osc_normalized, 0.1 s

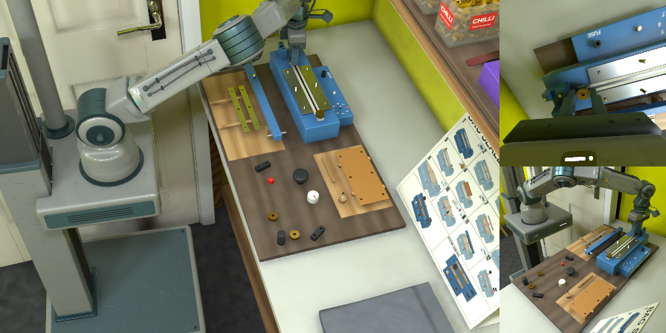R 601 289 104, 0 0 -100, -10 -100 0, 28. Camera 217 -1179 1383, 11 64 -76, 98 -17 0

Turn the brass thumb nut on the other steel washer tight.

[0.000, 0.000, 0.000, 0.000, 0.000, 0.000, 1.00]
